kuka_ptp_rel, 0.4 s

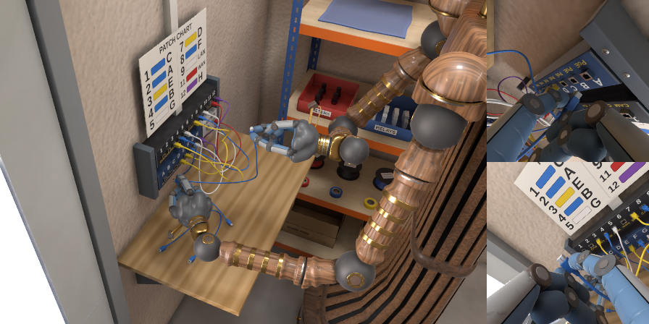R joints -8 31 -75 121 -57 -98 -123, 537 219 449, 100 8 -3, -3 0 -100, 0, tips 0 21 146, 14 1 181, 0 -24 105, -14 1 181. L joints 76 25 -72 83 -67 54 1, 766 278 217, 66 -75 1, 75 66 0, 0, tips 0 -21 146, 13 2 182, 0 25 104, -13 3 181. Torso joints 483. Base. Camera 266 1226 1254, 22 -72 -66, -94 -34 5

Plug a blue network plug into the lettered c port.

L: PTP_REL {A1 -0.67, A2 -0.41, A3 -0.29, A4 0.43, A5 -0.50, A6 -1.09, A7 0.20}
